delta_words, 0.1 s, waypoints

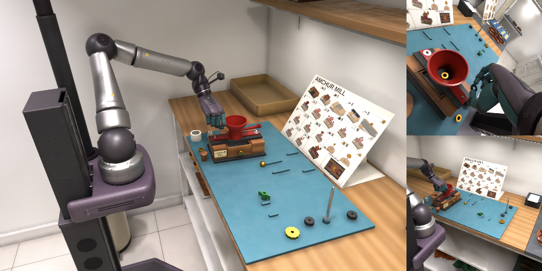R 22 603 1066, 1 100 1, 53 0 -85, 8, tips 18 30 107, 18 61 108, 6 45 64, -10 42 58, -22 41 52. Base. Camera 748, -3 51 86, 100 5 0

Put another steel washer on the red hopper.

R left 12 down 22 away 16 cw 2 tipleft 1 close 8t500503498i501495497m500500500r500500500l501499501 B500501500
